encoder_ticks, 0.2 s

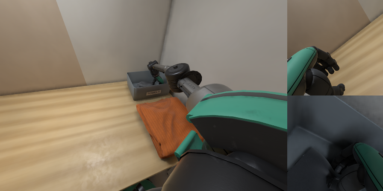R joints 88 46 -114 24 -91 75 -75, 527 -638 24, 15 14 -98, -51 -84 -20, 18, tips 15 28 124, 21 63 125, 4 60 126, -12 62 121, -28 59 109. L joints 38 89 -29 119 82 -34 9, 521 295 225, 32 -14 -94, -85 39 -35, 31, tips 15 -24 124, 21 -69 125, 4 -69 125, -13 -70 122, -28 -72 109. Torso joints 247. Base. Head -43 35. Camera 117 -59 508, 52 -56 -65, -68 -73 8
3053,2571,748,2320,1015,2896,1199,18,15,28,124,21,63,125,4,60,126,-12,62,121,-28,59,109,2478,3063,1713,3407,2977,1656,2151,31,15,-24,124,21,-69,125,4,-69,125,-13,-70,122,-28,-72,109,247,0,0,2048,1560,2451

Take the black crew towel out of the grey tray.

3046,2560,749,2305,1018,2896,1196,0,15,33,124,21,57,125,4,54,125,-12,58,121,-28,53,109,2479,3058,1714,3405,2974,1652,2152,31,15,-24,124,21,-69,125,4,-69,125,-13,-70,122,-28,-72,109,247,0,0,2048,1560,2451
